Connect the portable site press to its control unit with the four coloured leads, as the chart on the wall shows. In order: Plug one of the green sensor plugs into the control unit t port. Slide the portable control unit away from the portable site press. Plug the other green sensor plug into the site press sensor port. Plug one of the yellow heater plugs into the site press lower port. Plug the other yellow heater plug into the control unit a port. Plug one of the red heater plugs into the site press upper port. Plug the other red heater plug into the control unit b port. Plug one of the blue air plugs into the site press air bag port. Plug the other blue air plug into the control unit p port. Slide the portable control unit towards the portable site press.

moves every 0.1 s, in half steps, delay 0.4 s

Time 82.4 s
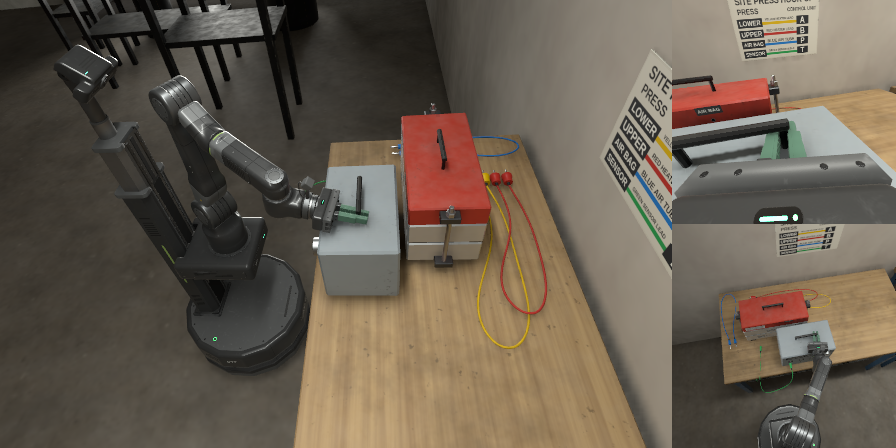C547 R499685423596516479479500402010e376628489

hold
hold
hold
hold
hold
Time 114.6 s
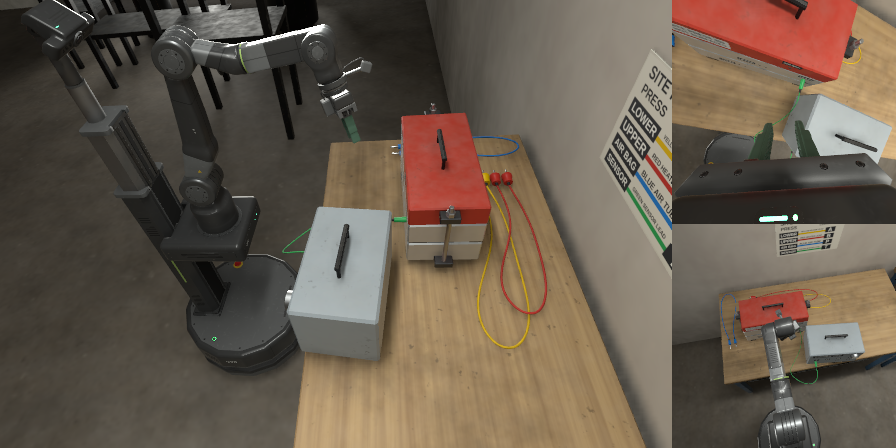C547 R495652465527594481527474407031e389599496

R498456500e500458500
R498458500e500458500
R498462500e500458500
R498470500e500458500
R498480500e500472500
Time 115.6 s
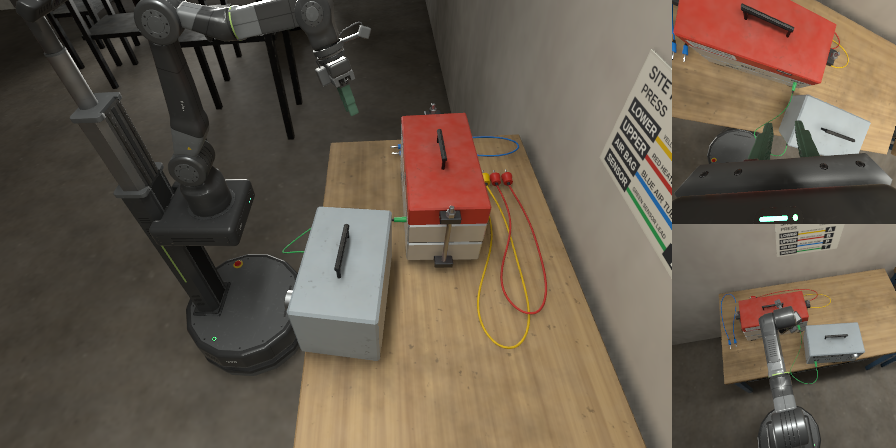C547 R495634464527594481527474407031e389580496

B500504498
B501511496
B502519494
B503526492
B504533489
B504540487
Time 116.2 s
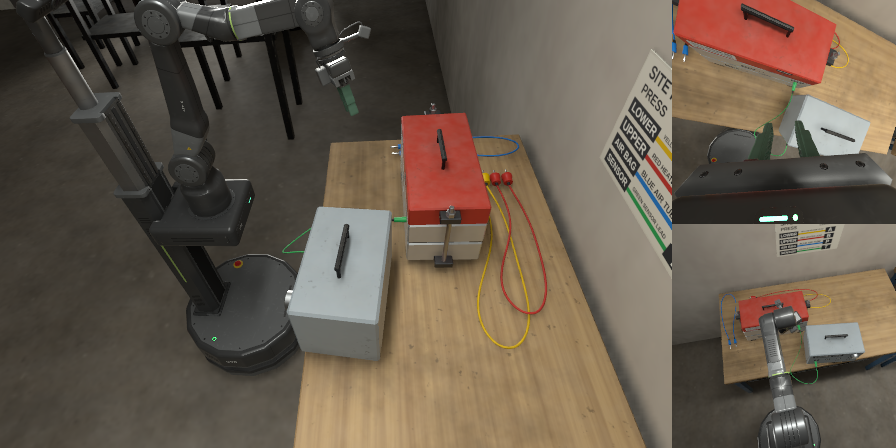C547 R495634464527595481526474407031e389580498

B505546485
B506552484
B507557482
B507561480
B508565479
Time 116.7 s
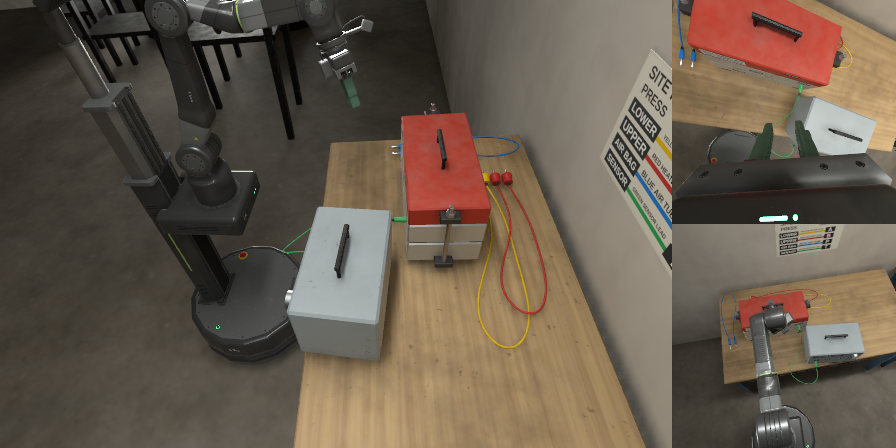C547 R497634476526595480523474406031e393580514

B508568479
B509570478
B509571477
B509572476
B509572477
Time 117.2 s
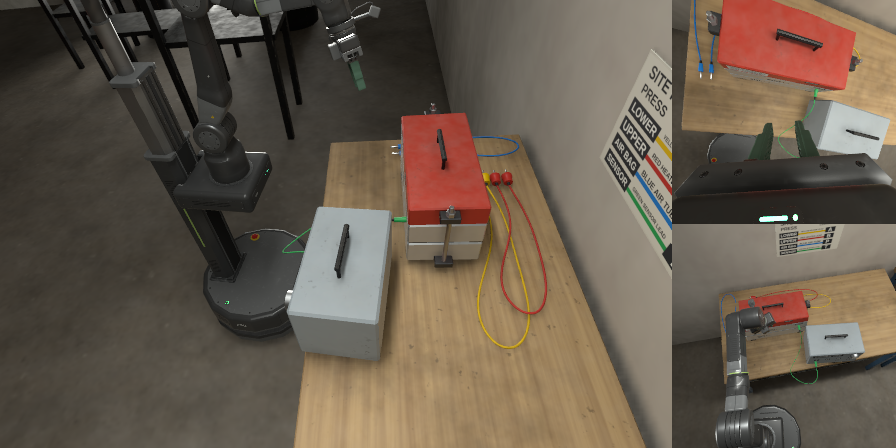C547 R502634497525594478516474405031e402580544

B509571477
B509570478
B508567478
B507564479
B507560481
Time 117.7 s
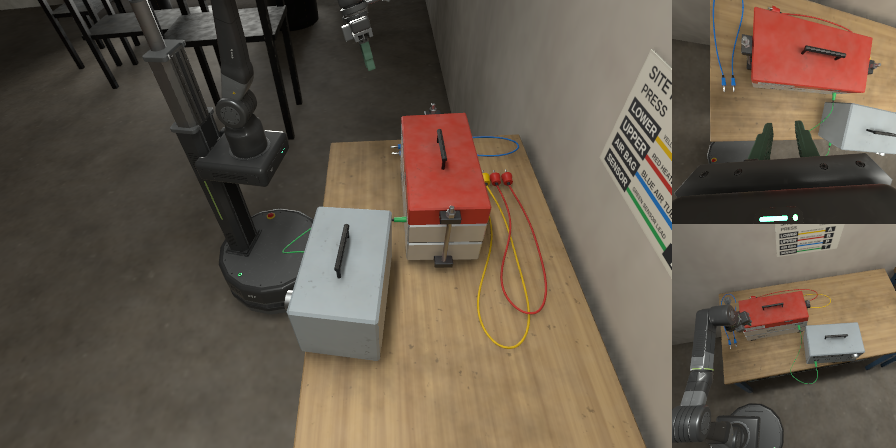C547 R511634522523594476508474404031e415580577

B507555483
B506550484
B505544485
B504538488
B504531490
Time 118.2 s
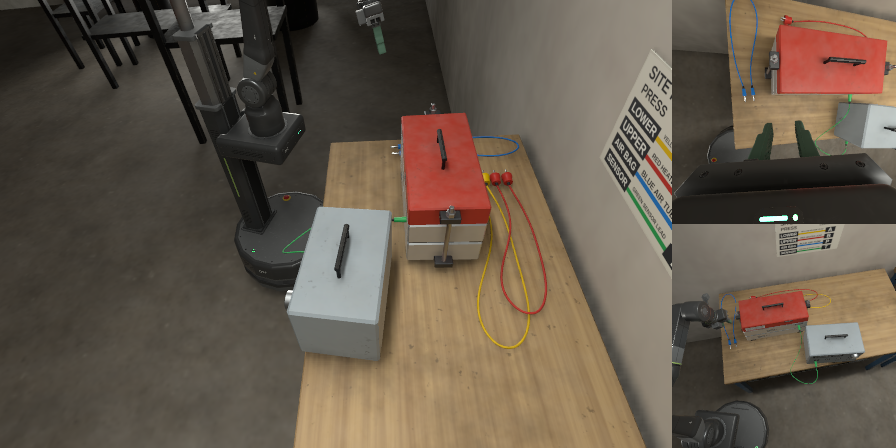C547 R520634544521594475500474403031e428580605

B503524492
B502517495
B501510497
hold
B503504495
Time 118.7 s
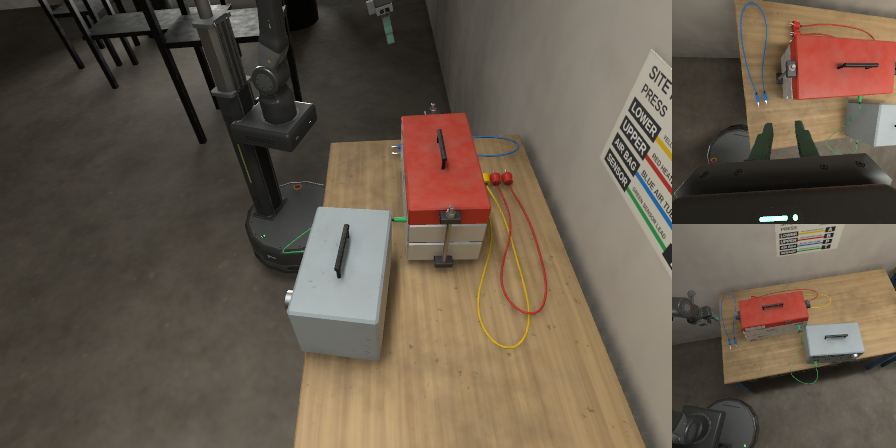C547 R527634556519594474496474404031e437580620

B507510490
B511517484
B515522479
B518527473
B522532468
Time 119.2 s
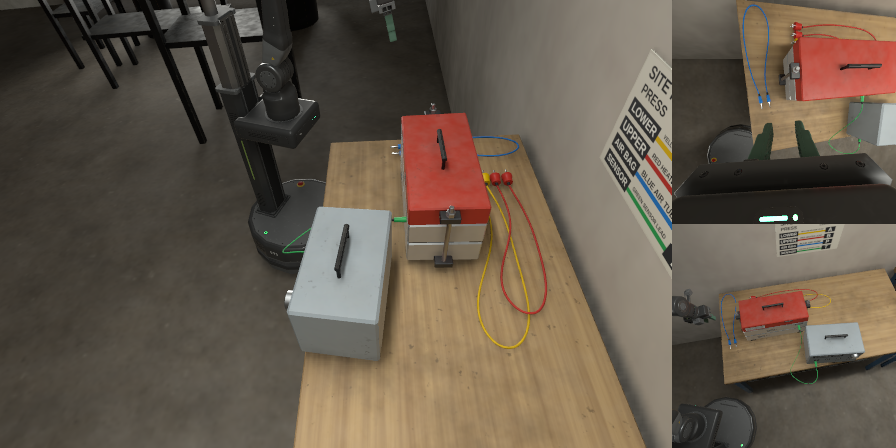C547 R528634557519594473494474404031e440580623

B526536464
B529541459
B532545455
B535548451
B538551448
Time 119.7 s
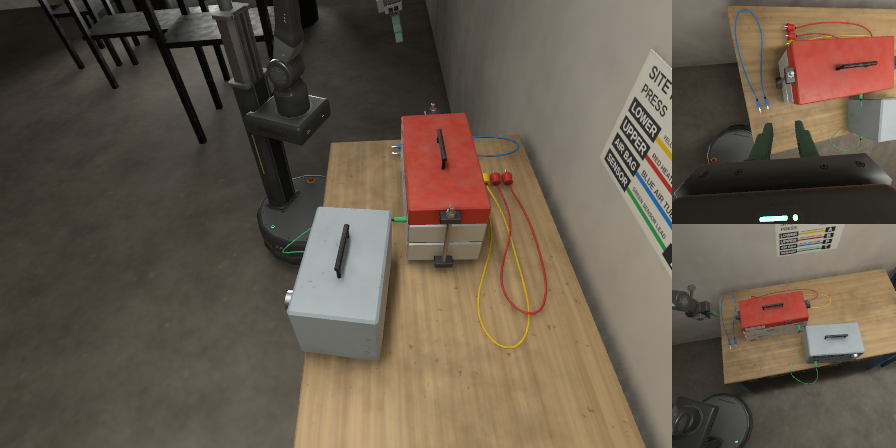C547 R534634555517594472485474405031e454580628

B539554445
B541556443
B542557442
B543559440
B544559439
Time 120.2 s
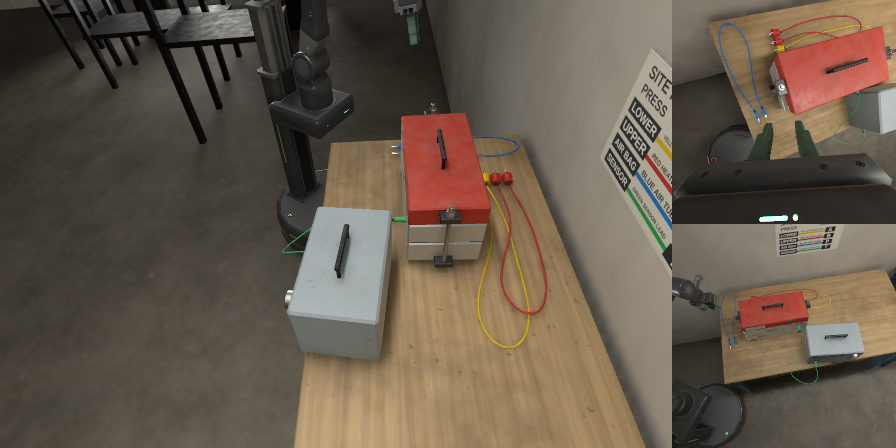C547 R546634547511594469468474409031e481580634

B544559439
B544559440
B543558441
B541556443
B539554445
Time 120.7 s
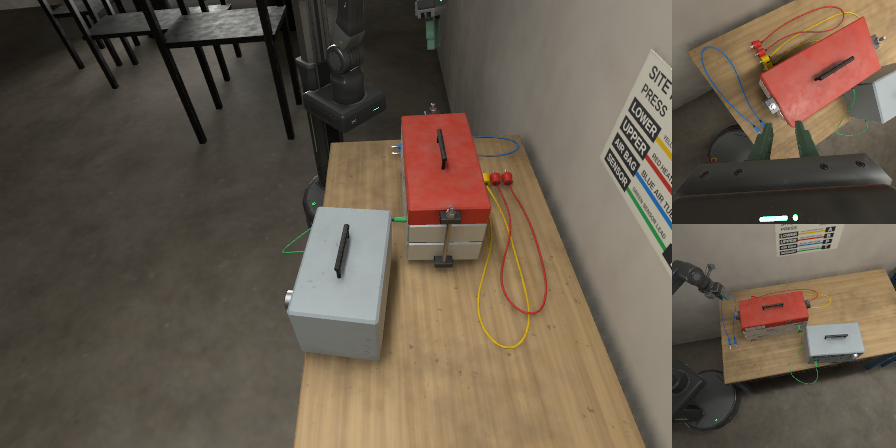C547 R557634535504594467449474418031e513580634

B538552448
B536549451
B533546454
B530542457
B526537462
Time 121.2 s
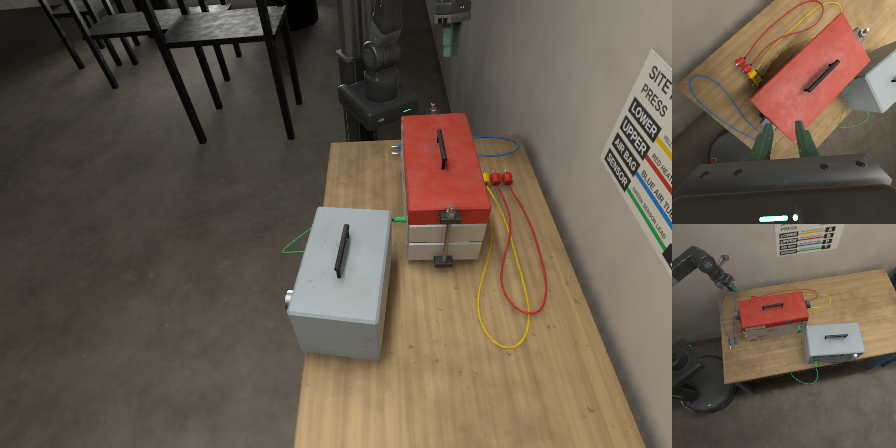C547 R566634521497594467432474431031e543580627

B523533467
B519528472
B516523477
B512517483
B508512489
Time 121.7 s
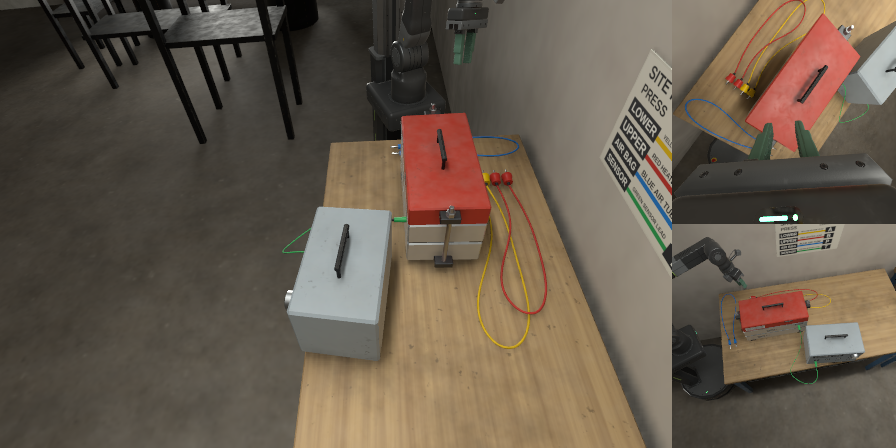C547 R570634509492594468422474443031e564580619

B504506494
hold
hold
hold
hold
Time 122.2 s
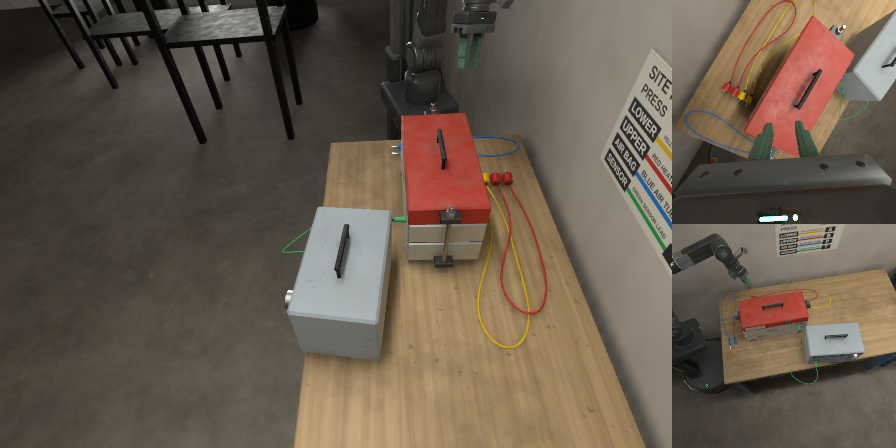C547 R571634504490594469419474448031e571580615

R502502502500498500506
R511516506505484503500
R521534508511468506500
R533552511514452509500
R538562514518440510500
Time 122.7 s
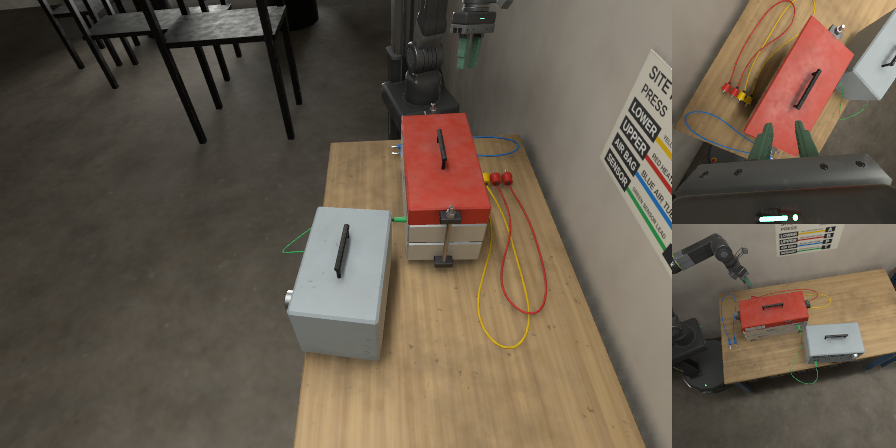C547 R571634504490594469419474448031e571580614

R542564515518436510500
R540566514518434510500
R540566514516434509500
R538568514516434509500
R538568516518436510500
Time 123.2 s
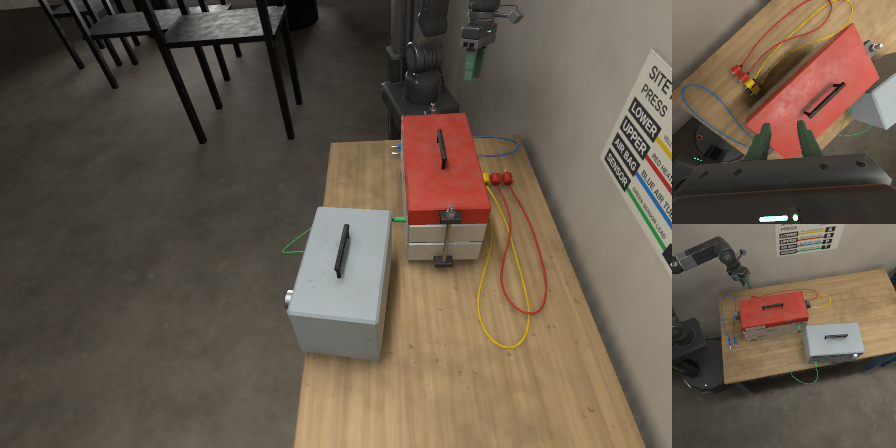C547 R578646506493597478447478418037e573581610

R538570516518436510500
R536570515517434508500
R534570515517434508500
R530568514517434508500
R528570514517434506500
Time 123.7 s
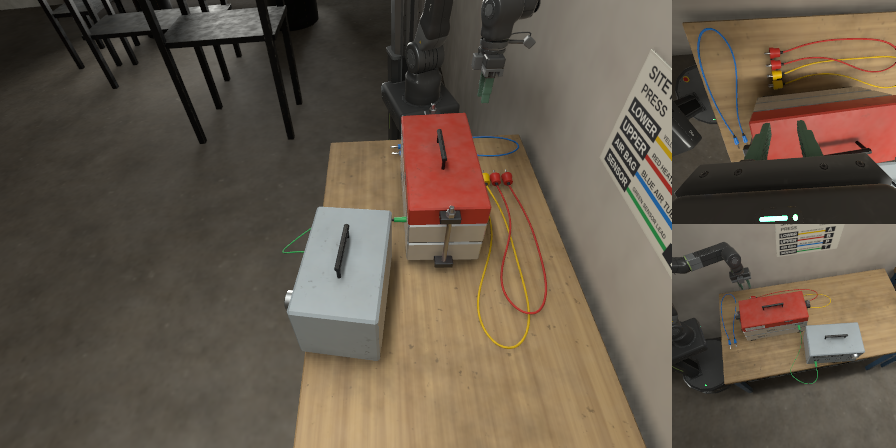C547 R589665510494599491506491401037e578584602

R524570513517434506500
R520568512517436506500
R512566511517436506500
R506566509517434506500
R501564506517434508500
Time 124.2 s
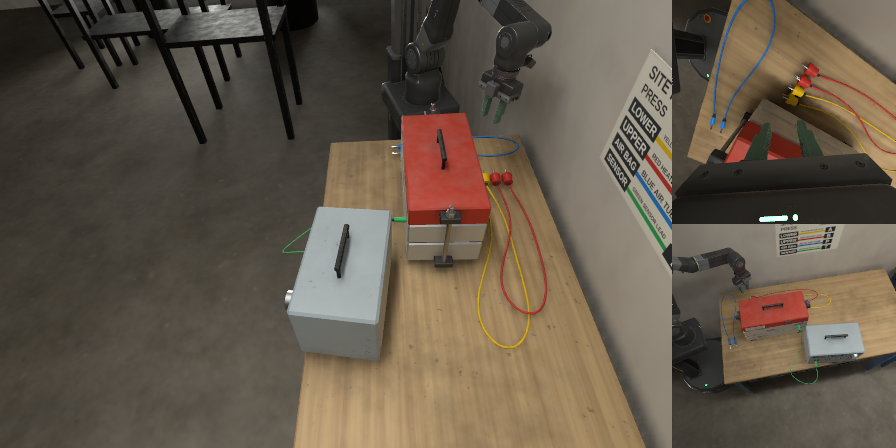C547 R598684513489599502563509423037e586589593

R495564503517436508500
R484572499515448505500
R475578493511462504500
R471574490505480503500
R473564492
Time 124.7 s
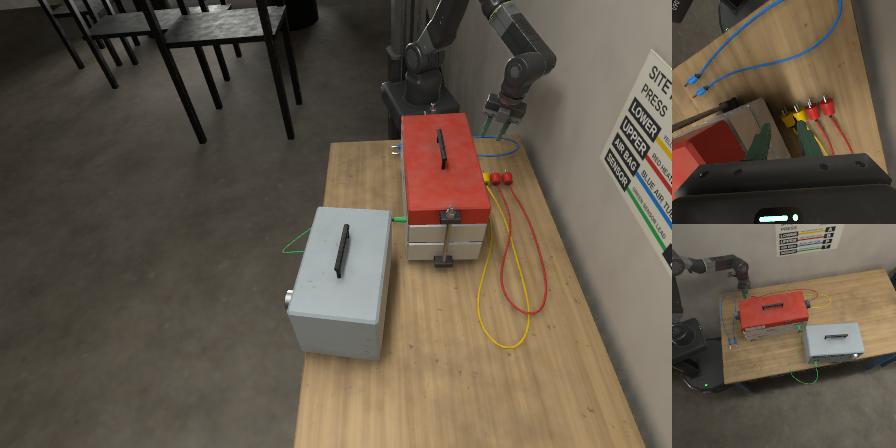C547 R600702515479597509594523475037e593596583

R482536496
hold
R500498502
hold
R498500500500500498500
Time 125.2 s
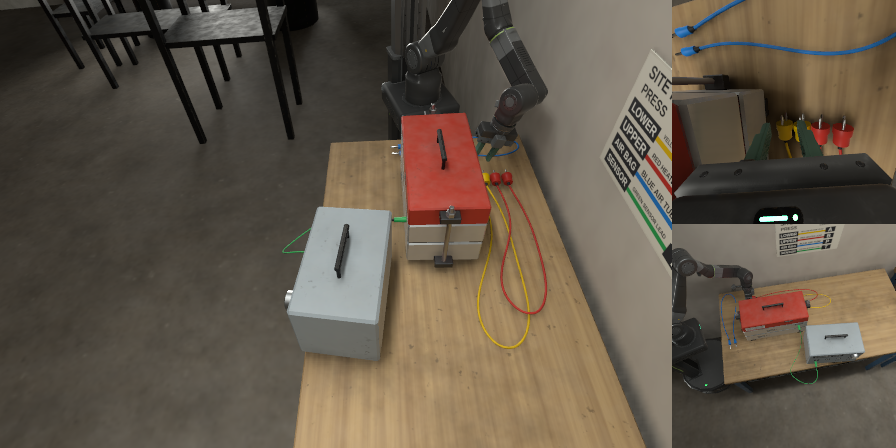C547 R594722513474596511596526500037e596603573

R498502491506500499500
R495506485512504500500
R493510476518506500500
R489510471521508498500
R490512467522508500500
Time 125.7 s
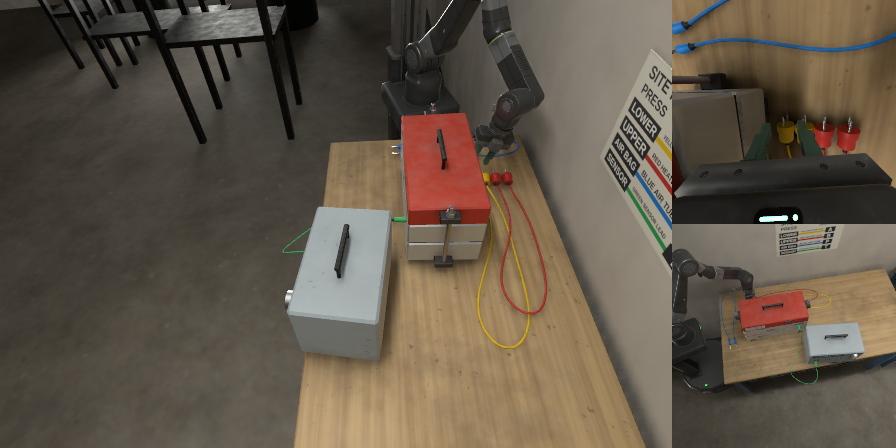C547 R594722512475596511597526500037e595604572

R490512467522508500500
R492514470523508498500
R491514474520508500500
R493516486514506501500
R494518501
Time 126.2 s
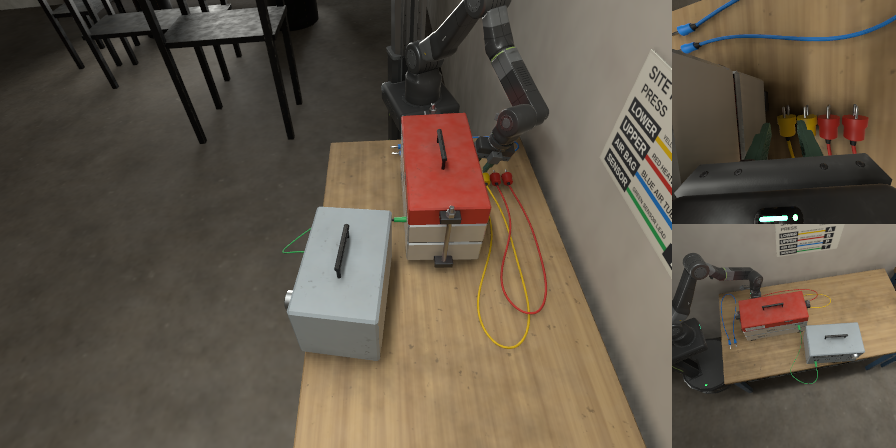C547 R592725505476592530597526499037e595617559

R500524512
R507528516
R505530515
R497528514
R494516509
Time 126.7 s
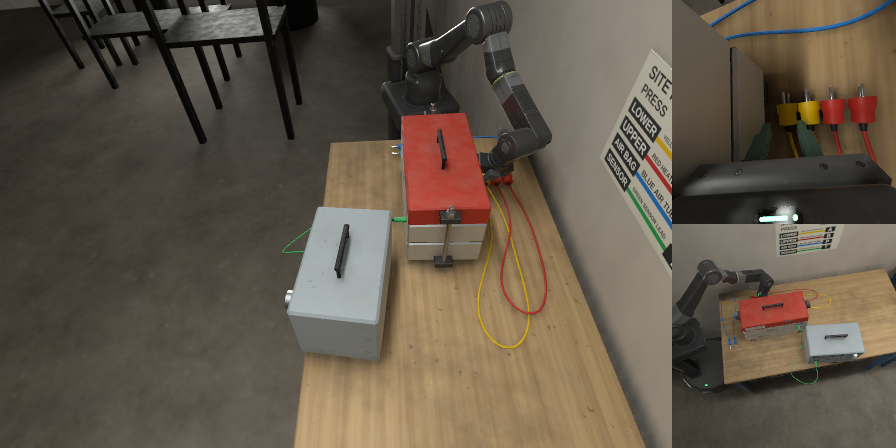C547 R590730500478588543596526497037e595626551

hold
hold
R497500504500500500463
hold
hold
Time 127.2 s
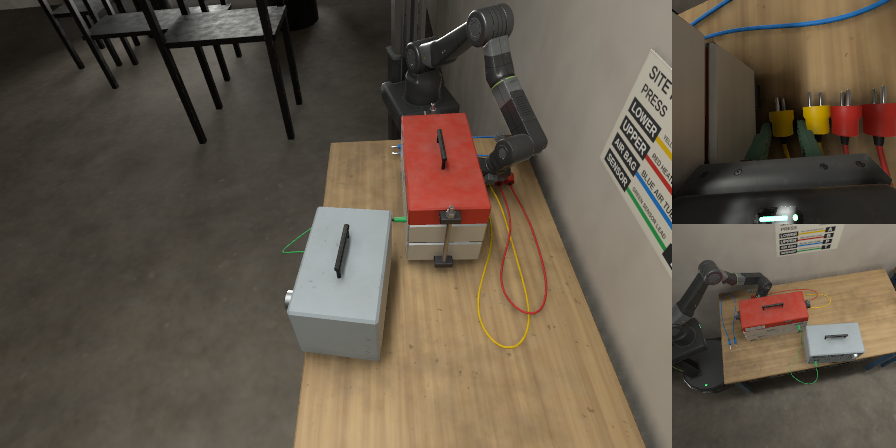C547 R591736503478588542597526497037e596627551

hold
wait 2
R511474504
R525448509500502500500
R536424524496508499500
R542416543493518496500
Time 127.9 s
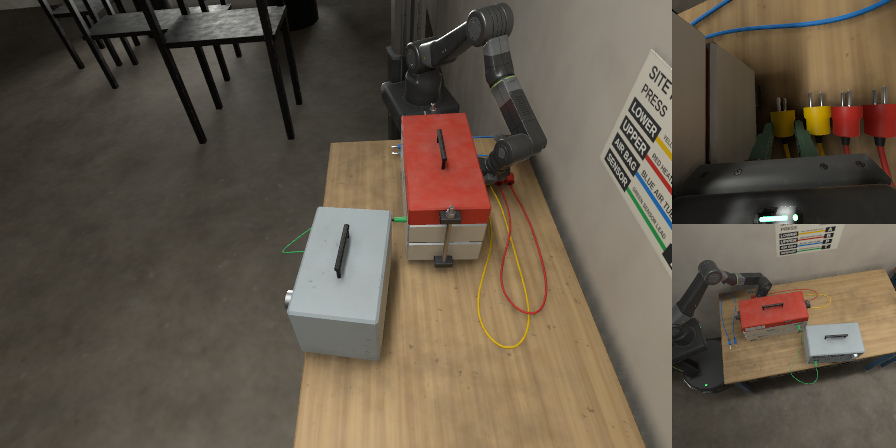C547 R591736503478588542597526497029e596627551

R541418561487526495500
R536426575485534495500
R524432582483542494500
R509436586481546494500
R490442588478550496500
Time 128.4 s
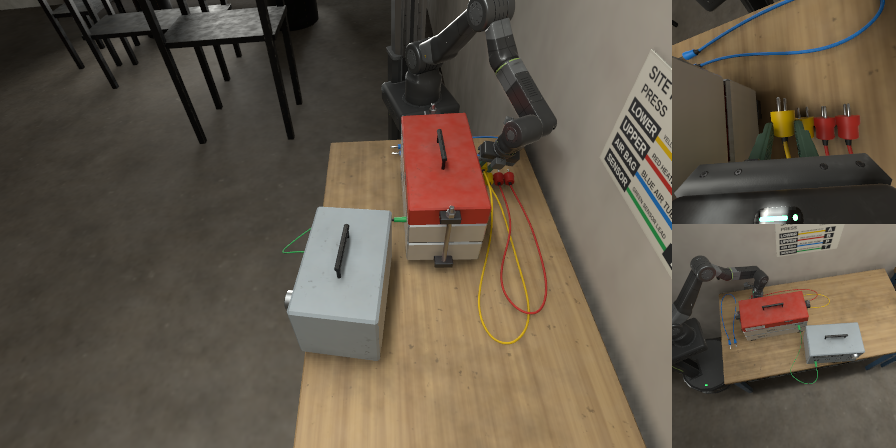C547 R599720510483590540596524487029e596612564

R472448586476552495500
R451458580475556495500
R436468575473558492500
R422480564471560492500
R412488553467560493500
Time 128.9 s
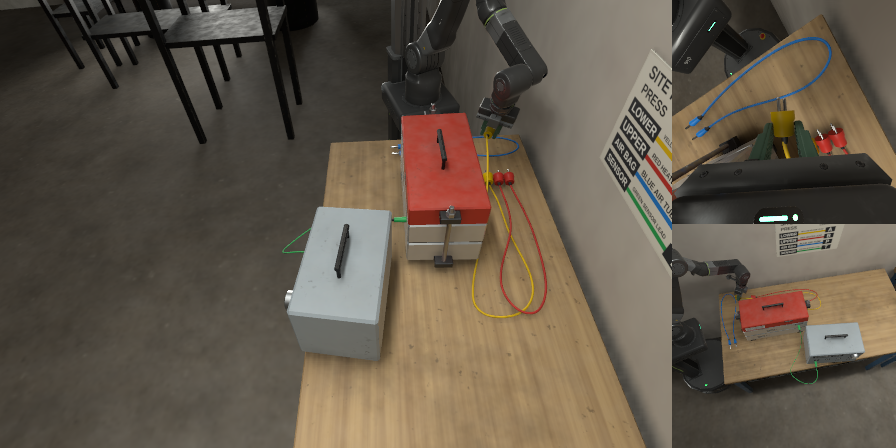C547 R602703532501597526583514446029e585589593

R404496540465560493500
R398500528460560494500
R393504515458558496500
R389504506456556495500
R385502495454552497500
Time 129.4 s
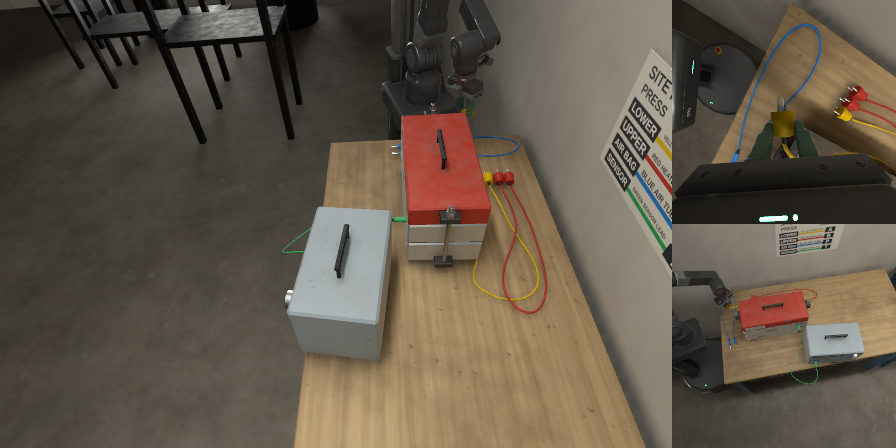C547 R582697549514599493542488410029e569578626

R382498488453550501500
R379494482454546505500
R378492479455542509500
R374490478458538514500
R371492480462534517500
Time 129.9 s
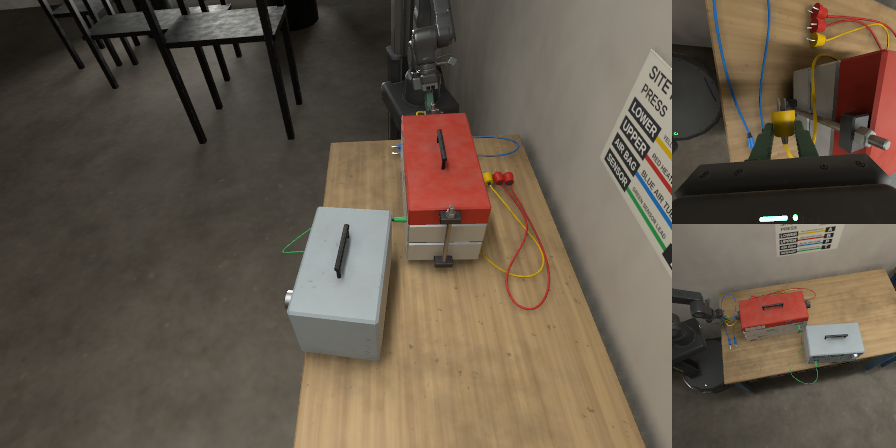C547 R553698552505586449492450414029e566578640

R372496478466530518500
R377500475468526518500
R383506464472520519500
R395514456474512519500
R416520452479506514500
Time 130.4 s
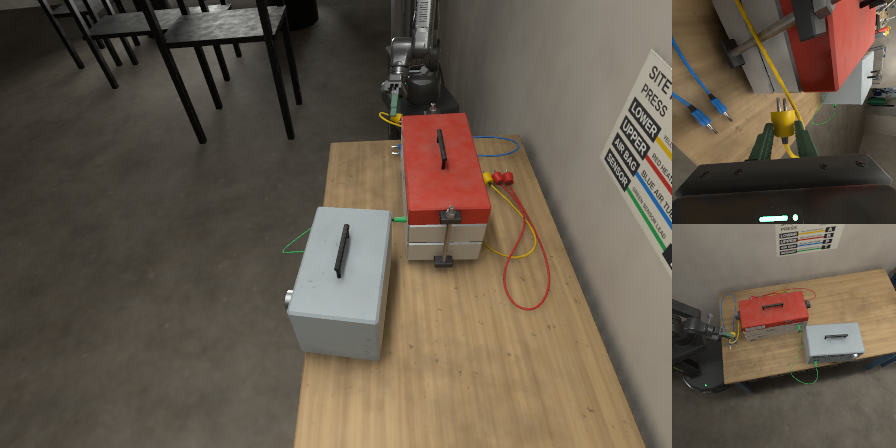C547 R521696547476560424473421446029e561579622

R441520457486500509500
R470512476493498505500
R491504492
hold
hold
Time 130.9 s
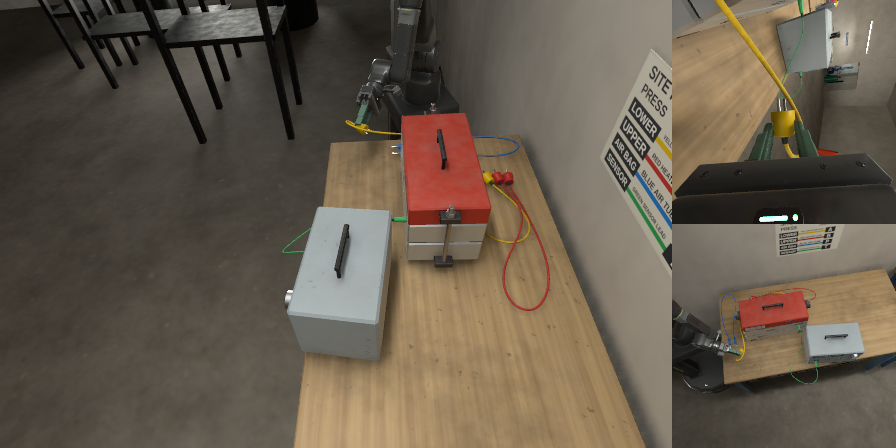C547 R494698537459537417479407469029e541589595

hold
hold
R502498500
R504498499
hold
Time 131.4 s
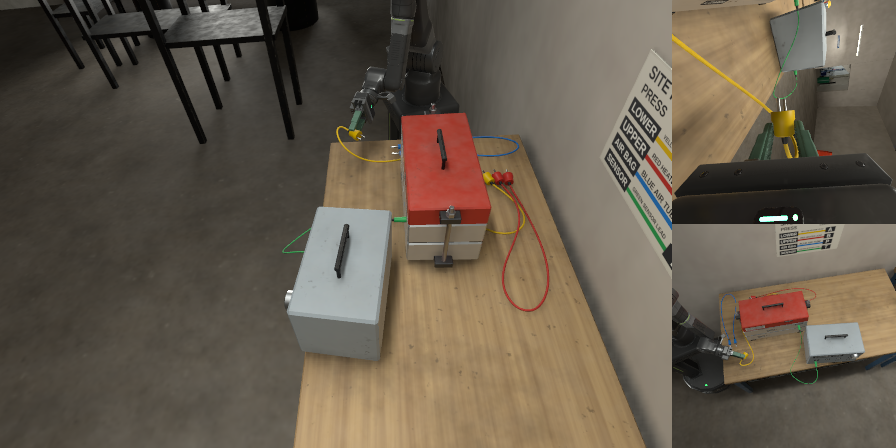C547 R492699535460535416480407470029e540590593

hold
hold
hold
R495508483496496501500
R490520459494488501500
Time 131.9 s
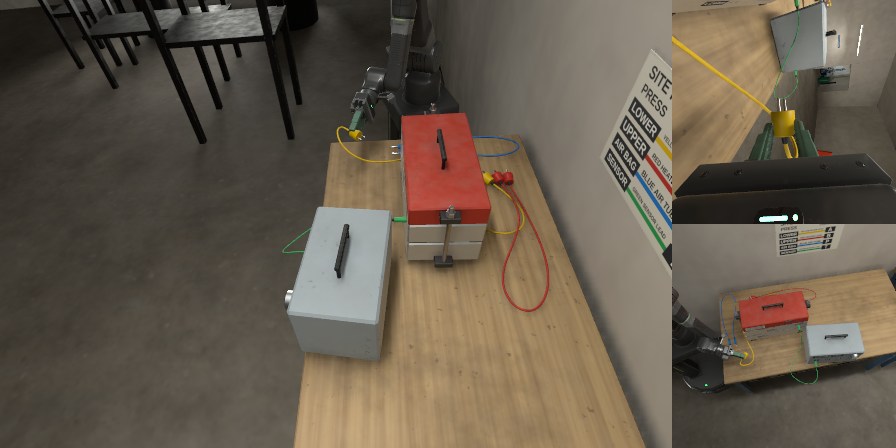C547 R492699535460535416480407470029e540590593

R488530438493480496500
R493534425493472494500
R506536420497466493500
R520538420501460494500
R534540425506456493500
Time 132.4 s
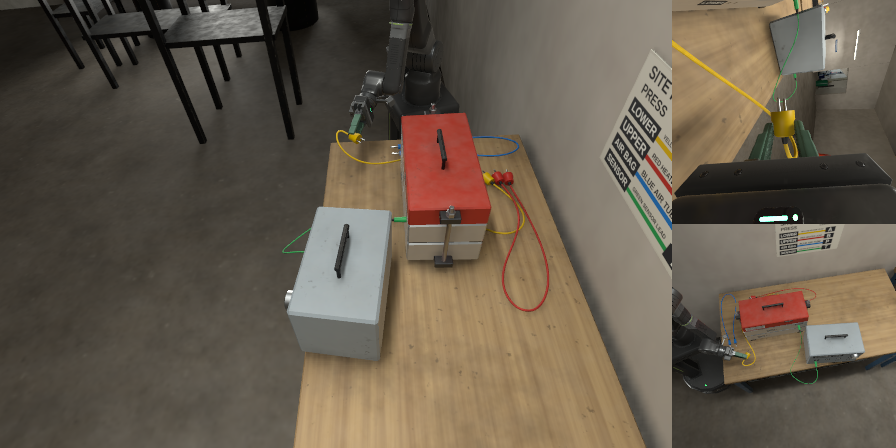C547 R491702529465533412482406472029e533596586

R543540427511452494500
R552542433515452495500
R559544443517456497500
R567542452515466499500
R571538463510478500500
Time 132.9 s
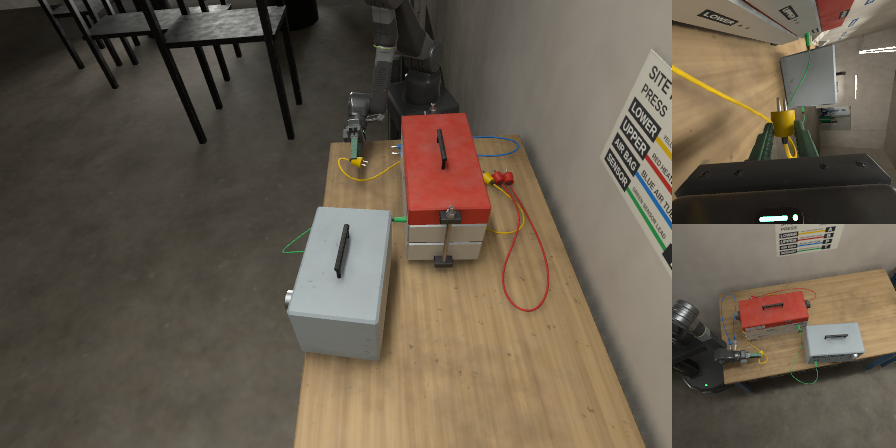C547 R495713508499535406487407465029e521607577

R566528475508490502500
R554518486506498501500
R531506496504502501500
hold
hold
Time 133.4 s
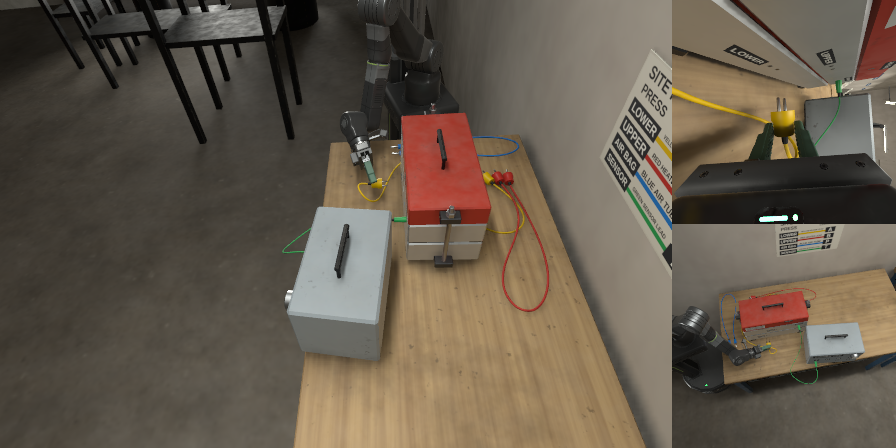C547 R511724494527546416498413451029e522614568

R502498502
hold
R510498502500498500500
R514498501
R514498501
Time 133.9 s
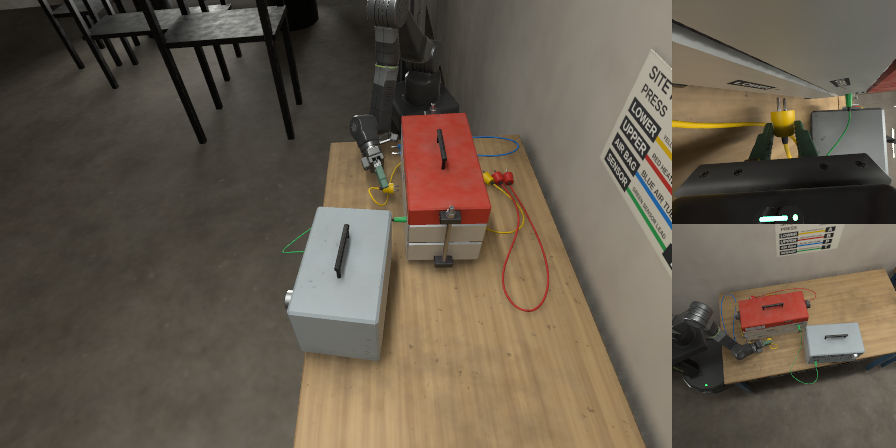C547 R516726492526549417498414449029e525614567

R512498500
R512498502
R512498502
R516498501
R520500500
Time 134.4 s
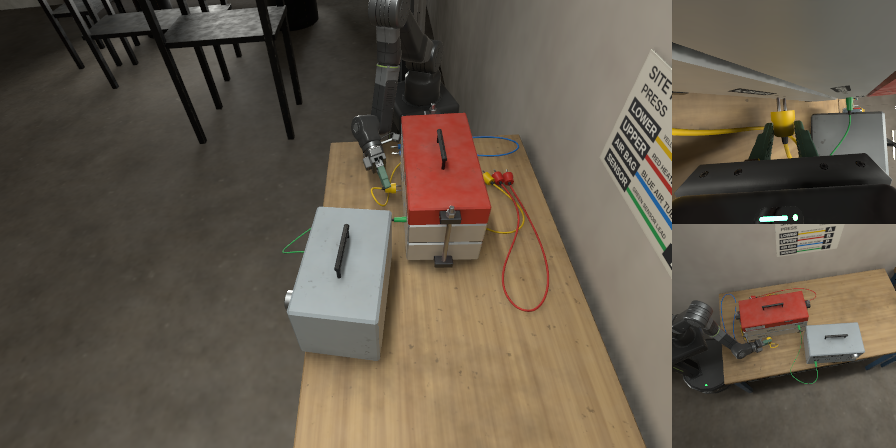C547 R518726492527549417499414449029e527614566

hold
R518500500500496498500
hold
hold
R508500500
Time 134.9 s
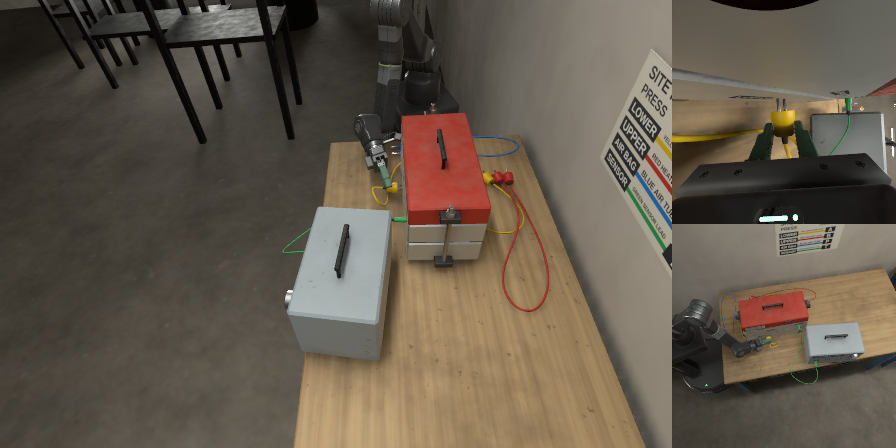C547 R519726492525549416498414449029e528613566

R500500500498496498500
R498500500492496500500
R500500500485498501500
R506500501488498500500
R510500500
R515500499
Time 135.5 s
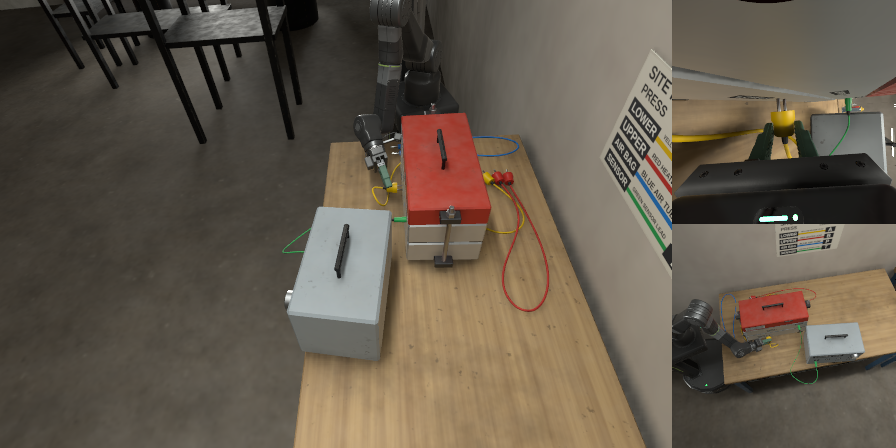C547 R519726492527547416498413450029e527614566

R518500500
R518500500
hold
hold
hold
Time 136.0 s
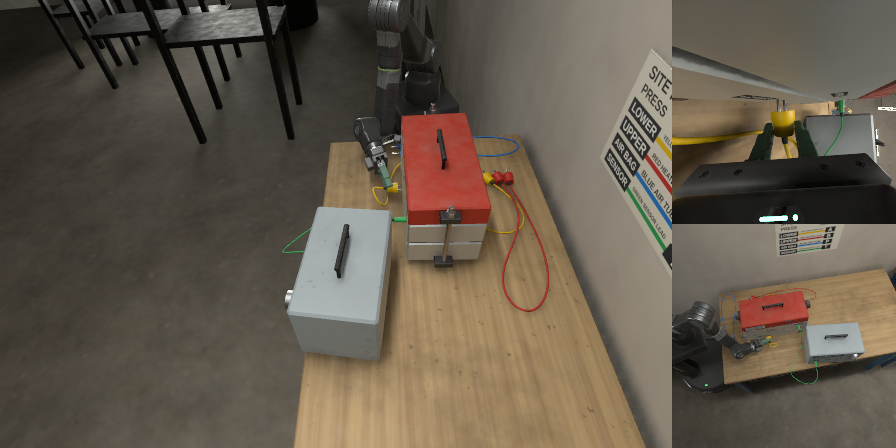C547 R519726492527541413498410457029e527616564

R508500500
R514500501
R520500500
R522500500
R525500499
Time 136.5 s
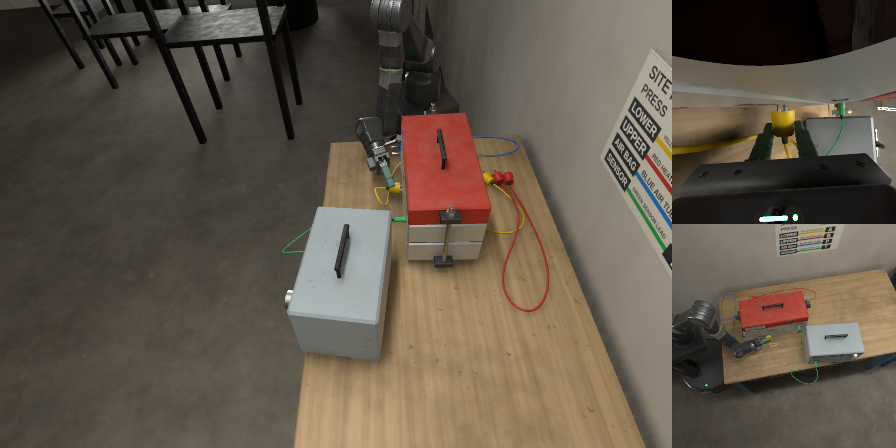C547 R521726492527541413498410457029e527616563

R525500499
hold
hold
R510500500
R506500501
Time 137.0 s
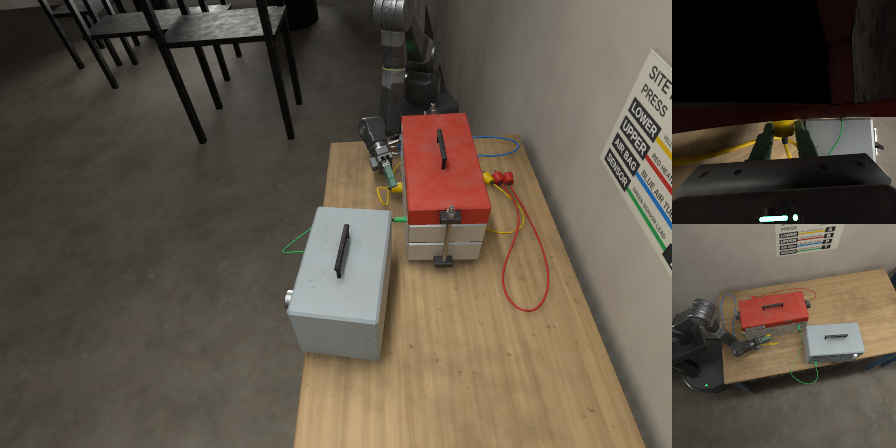C547 R523726492526541413498410457029e530615563

R502500500
R500498500
hold
hold
R506500499
R512500500
